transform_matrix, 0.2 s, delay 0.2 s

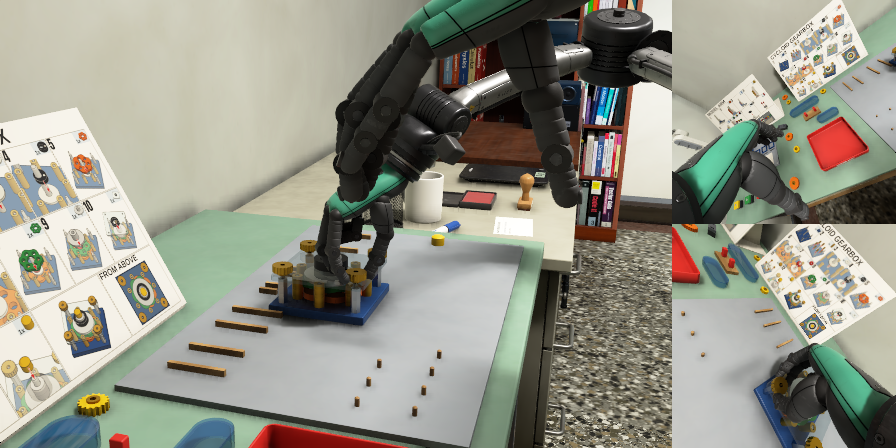R 572 -169 77, 0 0 -100, 92 40 0, 17, tips 14 32 123, 24 65 126, 5 61 125, -10 40 62, -21 39 56. L 423 292 307, 0 0 -100, -100 0 0, 96, tips 15 12 123, 21 -106 124, 4 -106 125, -13 -107 122, -28 -104 102. Base. Camera 401 732 408, 21 -94 -28, -98 -22 1
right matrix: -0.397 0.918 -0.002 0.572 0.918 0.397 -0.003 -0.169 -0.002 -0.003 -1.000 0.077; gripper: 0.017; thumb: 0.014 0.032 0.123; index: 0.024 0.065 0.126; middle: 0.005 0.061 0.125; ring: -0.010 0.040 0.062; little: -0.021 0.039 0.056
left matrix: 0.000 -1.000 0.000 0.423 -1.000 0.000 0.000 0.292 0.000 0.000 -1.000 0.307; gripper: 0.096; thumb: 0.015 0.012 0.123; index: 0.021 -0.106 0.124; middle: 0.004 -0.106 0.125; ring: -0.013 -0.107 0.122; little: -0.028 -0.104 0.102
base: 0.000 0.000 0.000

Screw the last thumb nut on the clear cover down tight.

right matrix: 0.117 0.993 -0.008 0.571 0.993 -0.117 0.000 -0.169 -0.001 -0.008 -1.000 0.077; gripper: 0.002; thumb: 0.017 0.047 0.119; index: 0.022 0.054 0.123; middle: 0.006 0.053 0.122; ring: -0.010 0.041 0.058; little: -0.021 0.039 0.053
left matrix: 0.000 -1.000 0.001 0.423 -1.000 0.000 0.000 0.292 0.000 -0.001 -1.000 0.307
